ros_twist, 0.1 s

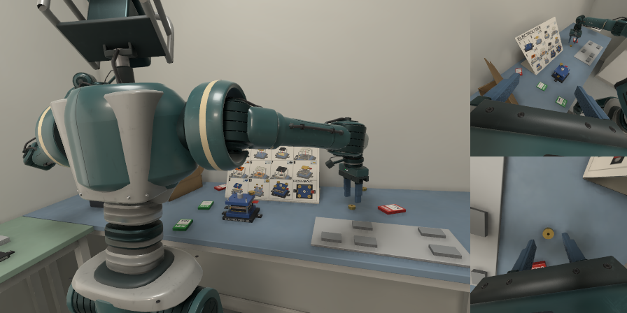R 549 -498 52, 1 0 -100, 87 50 1, 52. L 331 231 428, 48 -67 -56, -85 -51 -12, 110. Base. Camera -403 -414 419, 91 36 -20, 35 -93 -8

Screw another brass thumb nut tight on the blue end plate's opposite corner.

right_twist: {linear: {x: 0.000, y: 0.000, z: 0.000}, angular: {x: 0.00, y: 0.00, z: 0.00}}
right_gripper: {position: 0.052}
left_twist: {linear: {x: 0.000, y: 0.000, z: 0.000}, angular: {x: 0.00, y: 0.00, z: 0.00}}
left_gripper: {position: 0.110}
cmd_vel: {linear: {x: 0.000, y: 0.000}, angular: {z: 0.00}}
